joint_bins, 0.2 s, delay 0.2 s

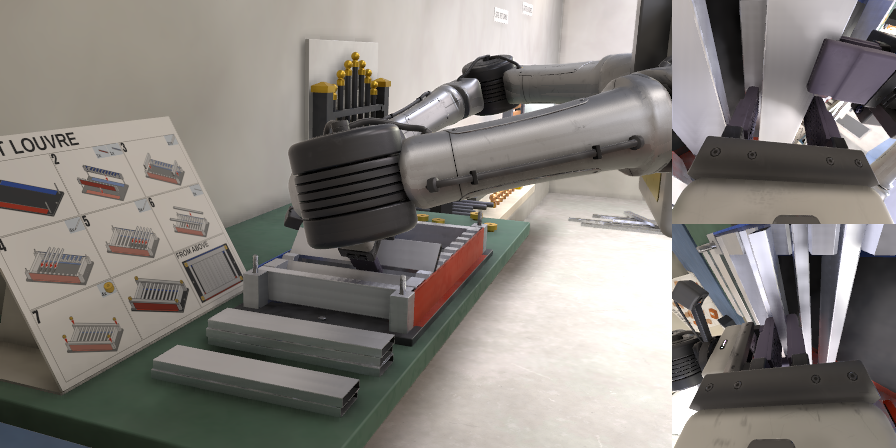R joints 88 42 -107 107 108 -32 57, 507 -68 91, 8 70 -71, -8 -70 -71, 11. L joints 77 29 -95 106 96 -41 61, 458 -38 78, -8 -70 -71, -8 -71 70, 55. Torso joints 270. Base. Camera 199 1008 365, 29 -93 -23, -95 -30 2

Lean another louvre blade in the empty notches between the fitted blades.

128 128 128 128 128 128 128 18 130 132 130 131 131 125 126 172 128 128 128 128
